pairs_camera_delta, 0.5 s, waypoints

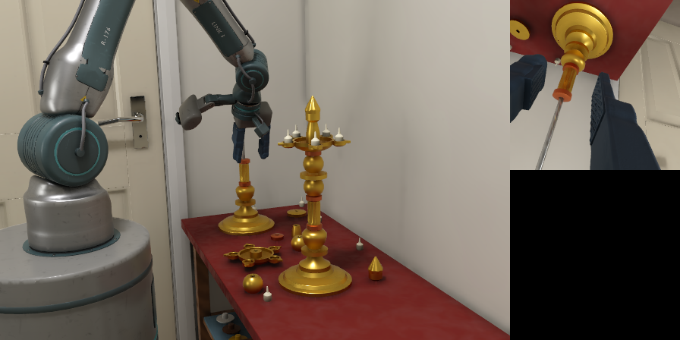R -37 -36 1494, -12 75 65, -95 10 -29, 50. Base. Camera 520, -3 -97 -22

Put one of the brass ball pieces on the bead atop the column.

position x=-6 y=+119 z=-169 rotation rx=-8.3 ry=-5.5 rz=-4.6 | base forward=+0 left=+0 turn_left=+0.0
